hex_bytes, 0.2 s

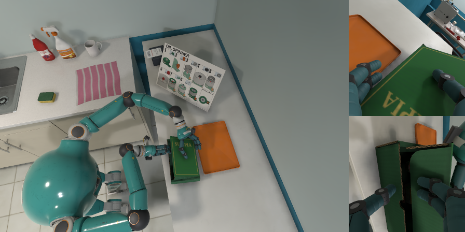R -91 1069 337, 76 63 17, 63 -77 6, 35, tips 0 -27 145, 12 26 147, -12 25 146. L 50 1064 333, 37 54 -76, -67 -40 -62, 86, tips 0 52 145, 12 -50 147, -12 -50 147. Base. Camera 1164, -4 89 46, 100 4 0

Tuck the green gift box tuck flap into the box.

7FB7B481F7CD7D97F9AE480080080080080080080080F7FE7E880780485F8638C45008007FA80E800800800800800800800800800
